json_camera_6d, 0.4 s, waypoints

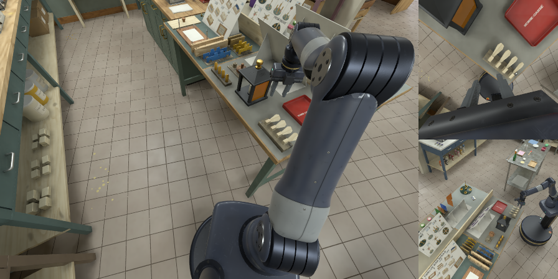R 285 -192 704, -1 54 84, 99 9 -5, 40. Base. Camera 1590, 0 -54 -84
{"arm": {"position": [0.285, -0.192, 0.704], "rotation": [0.101, -0.839, 0.535, 0.995, 0.089, -0.049], "gripper": 0.040}, "base": [0.000, 0.000, 0.000]}

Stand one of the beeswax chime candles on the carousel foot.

{"arm": {"position": [0.283, -0.193, 0.706], "rotation": [0.101, -0.838, 0.536, 0.995, 0.088, -0.051], "gripper": 0.040}, "base": [0.084, 0.080, 0.052]}
